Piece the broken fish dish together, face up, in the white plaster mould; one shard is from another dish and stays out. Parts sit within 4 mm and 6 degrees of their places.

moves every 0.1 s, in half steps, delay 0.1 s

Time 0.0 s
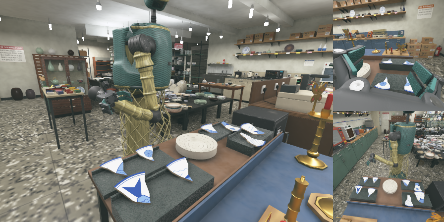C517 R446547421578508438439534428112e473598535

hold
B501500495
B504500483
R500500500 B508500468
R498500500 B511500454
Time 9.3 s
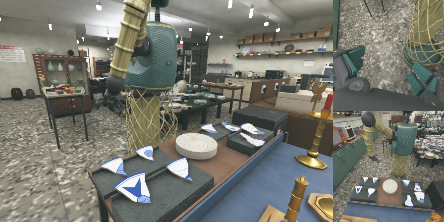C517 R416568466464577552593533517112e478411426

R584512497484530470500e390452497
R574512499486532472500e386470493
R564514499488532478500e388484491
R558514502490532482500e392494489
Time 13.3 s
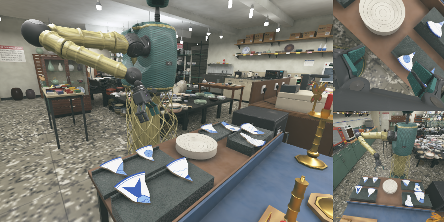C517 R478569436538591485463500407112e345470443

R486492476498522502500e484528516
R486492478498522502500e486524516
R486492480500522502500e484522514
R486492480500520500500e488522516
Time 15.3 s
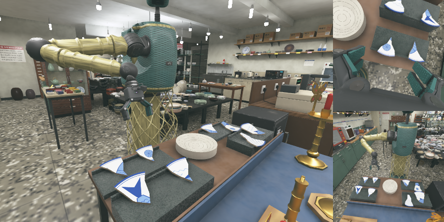C517 R466564421524592468423498436112e335487456

hold
R502504500
R502512500502500502500
R504522498506500506500
R506530496510500508497
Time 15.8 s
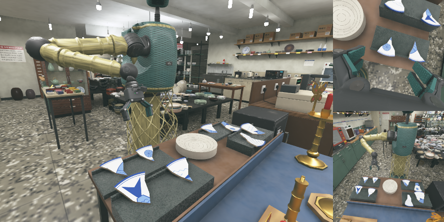C517 R466565421524592469423498436112e336485455

R506534494514500512500
R506538494516500514500e573404423
R506542494518500516494e587418425
R508548494522500518500e599428425
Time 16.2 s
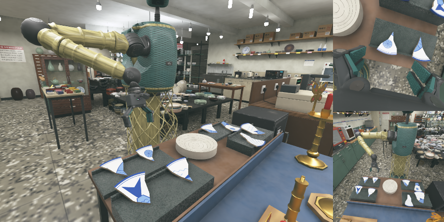C517 R467573420516596478423498436109e349466440

R510546496520500516500
R508538496516500514500
R502526498510500508500
R500516500504500504500
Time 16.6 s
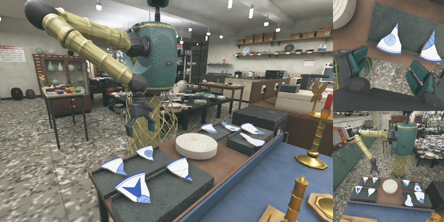C517 R468583418504600492423498436103e369454425

R498510502
hold
hold
hold
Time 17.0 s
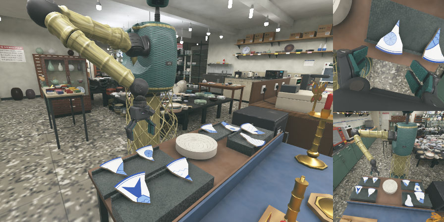C517 R468586418502600494423498436103e373453423

hold
hold
hold
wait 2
R500508502
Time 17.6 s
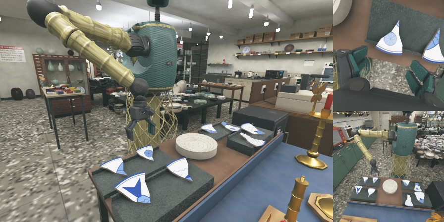C517 R468586418502600494423498436103e373453423

R498520504
R498536506500498500500
R500544506
R502542504
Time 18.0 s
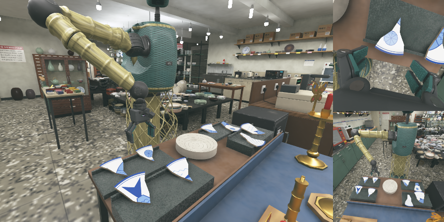C517 R468591419502600494424498436103e376454422

R500532502
R500522500500500500500
R502514500
R502512502
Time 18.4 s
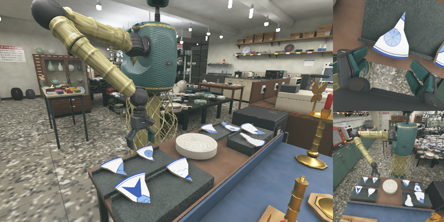C517 R468598419502600494424498435103e381456419

R502510502
hold
R500500500
R500500500500500500474
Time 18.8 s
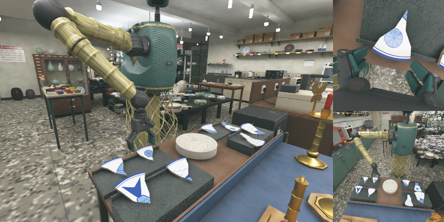C517 R468601419502600494424498435103e383457418

hold
hold
hold
hold
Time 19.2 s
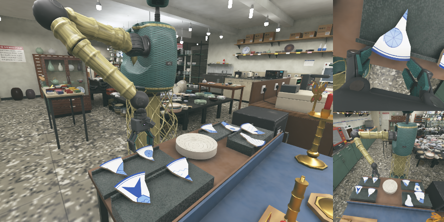C517 R468601419502600494424498435088e383457418

hold
R500492502
R498484502
R500472502
R506460502500498500500
R516454508500492502500
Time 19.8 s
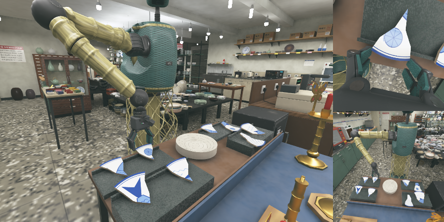C517 R468597419502600494424498435088e380456419

R528452514500484502500
R542456524502472502500e524474492
R554460530504464502500e548470484
R568466535504456502500
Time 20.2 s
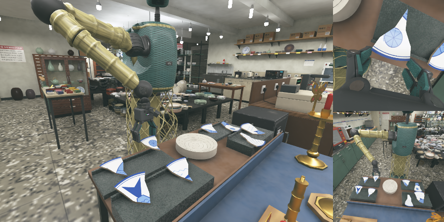C517 R474588422502600495433498426088e382450419

R580472541504452502500
R582482541502452502500
R576492539502456502500
R564502533502462502500
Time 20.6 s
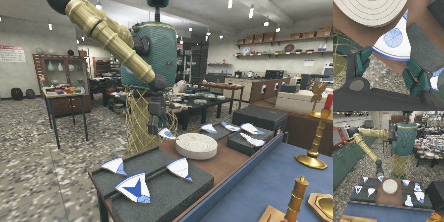C517 R490582430501600498462499407088e403442413

R554512528502470500500
R542520522502480500500
R528524516500488500500
R514520508500494500500
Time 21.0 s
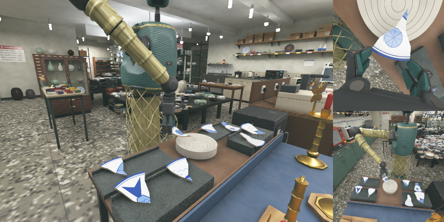C517 R502584437500600500485500401088e422441409

R506514502
hold
R500502502
hold
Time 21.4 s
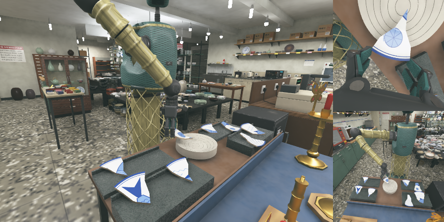C517 R504588437499600500488500401088e427443408

hold
hold
R498498500
hold
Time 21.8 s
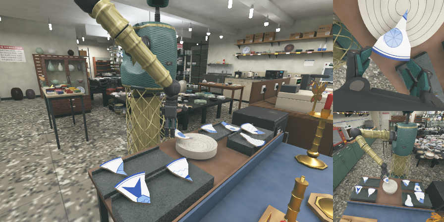C517 R504588438500600500488500401088e427443408

hold
hold
R500508502498498500500
R498518500e502516496
R498526500498498500500
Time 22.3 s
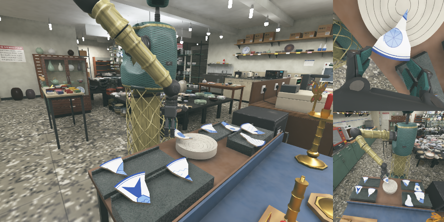C517 R504589438499600500488499401088e427443408

R500528500498498500500
R500524500
R500514500498500500500
R500510502
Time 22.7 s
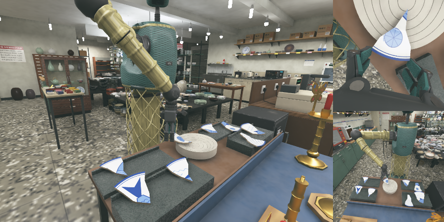C517 R504595437499600498490498401088e429448407

R502510502
R502506500
hold
hold
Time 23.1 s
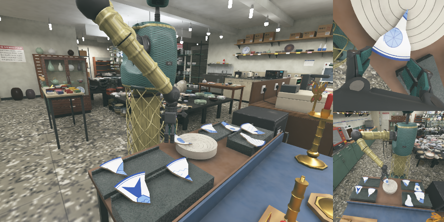C517 R504596437499600498490498401088e430449407

R500500500500500500500
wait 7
R500500500500500500510
R500500500500500500509
hold
